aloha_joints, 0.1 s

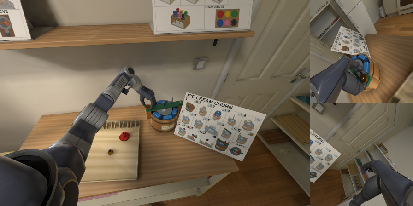R joints 105 84 -58 139 58 -85 42, 358 -402 1279, 26 -33 -91, 89 -29 36, 96, tips 15 -12 123, 21 106 124, 4 106 125, -13 107 122, -28 104 102. L joints 23 69 -46 31 79 -91 -89, 622 213 1047, 0 0 -100, -4 100 0, 21, tips 12 -28 124, 24 -64 126, 6 -64 125, -10 -41 57, -22 -41 51. Torso joints 732. Base. Camera 114 21 1597, 69 20 -69, 28 -96 0
[0.404, 1.210, -0.800, 0.533, 1.381, -1.583, -1.550, 0.22, 0.012, -0.028, 0.124, 0.024, -0.064, 0.126, 0.006, -0.064, 0.125, -0.010, -0.041, 0.057, -0.022, -0.041, 0.051, 1.841, 1.461, -1.014, 2.429, 1.014, -1.485, 0.741, 1.00, 0.015, -0.012, 0.123, 0.021, 0.106, 0.124, 0.004, 0.106, 0.125, -0.013, 0.107, 0.122, -0.028, 0.104, 0.102, 0.732, 0.000, 0.000, 0.000]

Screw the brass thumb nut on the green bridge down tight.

[0.405, 1.208, -0.801, 0.539, 1.380, -1.587, -1.551, 0.06, 0.016, -0.041, 0.120, 0.023, -0.055, 0.123, 0.006, -0.059, 0.123, -0.010, -0.043, 0.056, -0.021, -0.041, 0.052, 1.844, 1.460, -1.013, 2.430, 1.016, -1.485, 0.739, 1.00, 0.015, -0.012, 0.123, 0.021, 0.106, 0.124, 0.004, 0.106, 0.125, -0.013, 0.107, 0.122, -0.028, 0.104, 0.102, 0.732, 0.000, 0.000, 0.000]
